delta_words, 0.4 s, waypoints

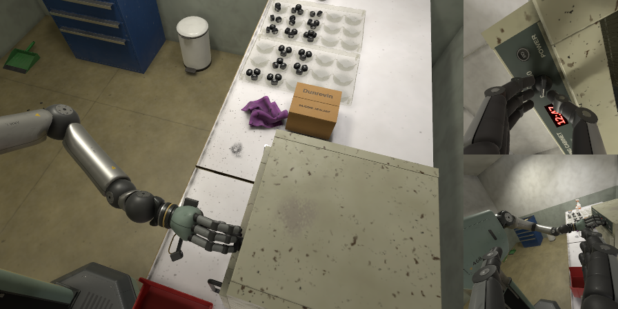R -367 481 -178, 2 7 100, 96 27 -4, 126, tips 0 -75 145, 23 74 147, 0 74 147, -23 74 147. L -10 691 199, 95 0 -31, 16 86 49, 20, tips 0 20 145, 23 -18 147, 0 -18 146, -23 -18 147. Camera 1084, -2 86 52, 100 2 0

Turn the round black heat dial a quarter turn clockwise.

R right 0 L right 0 close 11t500494500i500508500m500506500r500508500
